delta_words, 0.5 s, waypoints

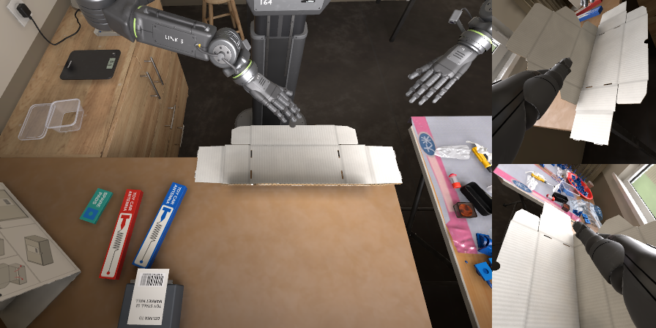R 44 563 459, 7 100 -4, 89 -8 -44, 25, tips 50 85 64, 22 117 86, 3 128 86, -15 121 82, -33 103 72. L 456 534 493, -7 100 -5, 78 9 62, 24, tips 47 -87 62, 22 -118 84, 4 -129 85, -15 -122 81, -34 -104 70. Base. Camera 1560, -3 89 46, 100 3 0

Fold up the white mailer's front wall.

R right 0 open 56t467405540i496472519m500463519r504470520l509487513 L right 0 close 1t500500500i500498497m500499500r500499499l500500501 B500500500
